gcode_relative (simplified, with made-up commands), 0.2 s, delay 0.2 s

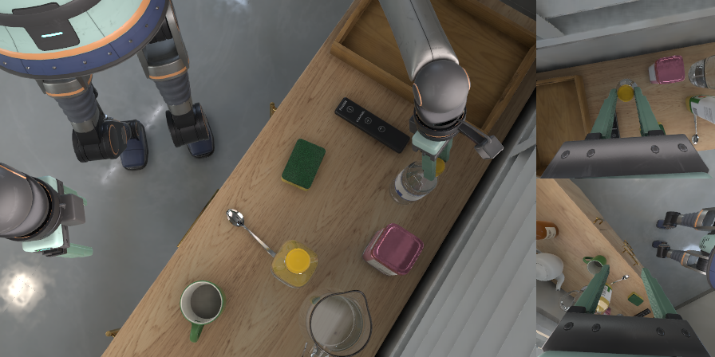R 491 39 349, -1 0 -100, -100 0 1, 59. L 476 596 223, 26 22 -94, 65 -76 0, 31. Camera 624 279 1039, -21 4 -98, 19 98 0

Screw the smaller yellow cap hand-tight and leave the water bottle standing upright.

T2 G91 G1 X0.1 Y-0.1 Z0.2 A0.0 B0.0 C0.0 S51.1
